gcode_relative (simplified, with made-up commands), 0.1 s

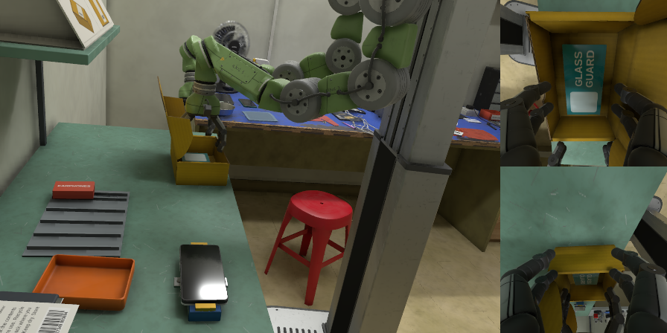R 475 -199 910, -9 42 -90, -98 -20 1, 84, tips 19 -50 146, 18 50 147, -18 50 147, -18 -51 147. L 443 -73 916, 1 0 -100, 98 19 1, 94, tips 19 53 146, 18 -57 145, -18 -57 146, -18 54 146. Base. Camera 374 1075 1336, -7 -92 -38, -99 2 13

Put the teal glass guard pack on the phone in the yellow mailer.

T1 G91 G1 X0.0 Y0.0 Z0.0 A0.0 B0.0 C0.0 S84.2
T2 G91 G1 X0.0 Y0.0 Z0.0 A0.0 B0.0 C0.0 S88.8
T2 M100 (thumb) 0.0 -1.7 1.1
T2 M100 (index) 0.0 3.1 1.2
T2 M100 (middle) 0.0 2.4 0.2
T2 M100 (ring) 0.0 -1.4 0.7
